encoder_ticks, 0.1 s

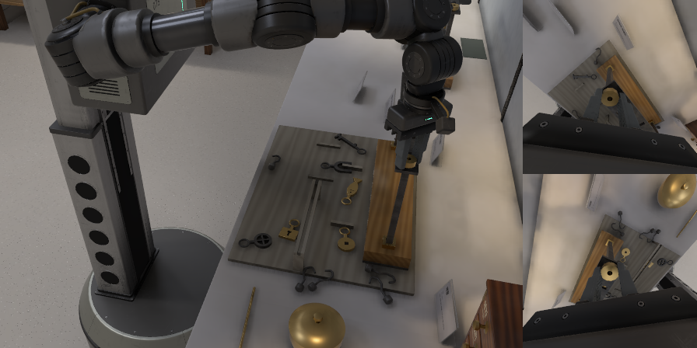R joints 110 4 -131 47 -74 42 3, 677 -198 1031, 0 0 -100, -78 -63 0, 28. L joints 112 -1 -140 48 -65 49 -2, 682 172 1031, 0 0 -100, 62 -78 0, 28. Torso joints 727. Base. Camera 578 -1038 1647, -17 75 -64, 97 23 1
3301,2088,556,2581,1203,2521,2078,28,3321,2037,456,2592,1308,2608,2030,28,727,0,0,2048

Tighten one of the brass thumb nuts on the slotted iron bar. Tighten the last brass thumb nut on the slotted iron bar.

3300,2092,570,2579,1189,2510,2411,22,3325,2037,449,2599,1319,2610,1699,23,727,0,0,2048
